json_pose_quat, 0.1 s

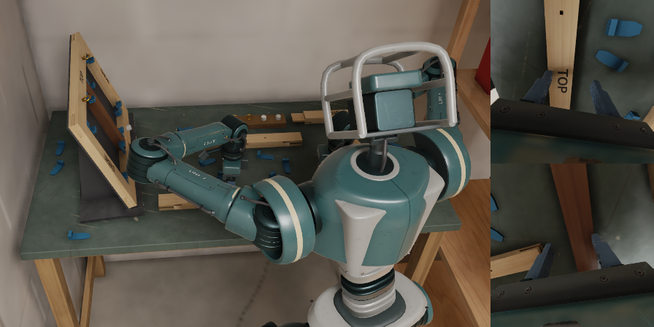R 306 -142 45, 1 0 -100, -41 -91 -1, 64. L 413 135 46, 1 -1 -100, 87 -49 1, 64. Base. Camera -580 653 1149, 64 -36 -67, -46 -89 4
{"right": {"position": [0.306, -0.142, 0.045], "rotation": [0.004, -0.977, 0.212, -0.006], "gripper": 0.064}, "left": {"position": [0.413, 0.135, 0.046], "rotation": [0.005, 0.862, 0.506, 0.002], "gripper": 0.064}, "base": [0.000, 0.000, 0.000]}

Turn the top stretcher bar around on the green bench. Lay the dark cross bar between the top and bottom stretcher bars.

{"right": {"position": [0.285, -0.150, 0.042], "rotation": [0.000, -0.976, 0.216, -0.001]}, "left": {"position": [0.391, 0.133, 0.043], "rotation": [0.002, 0.825, 0.565, 0.000]}}
